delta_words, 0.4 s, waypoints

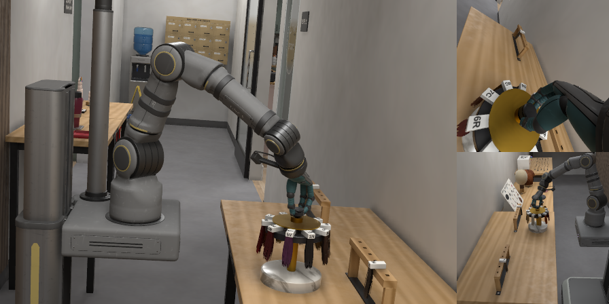R 200 409 1425, 0 100 0, 69 0 73, 24, tips 12 21 104, 18 57 105, 4 58 105. Base. Camera 594, 2 19 98, 100 -8 0

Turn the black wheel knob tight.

R up 1 cw 46 close 15t503519494i500489497m499496499 B500500500
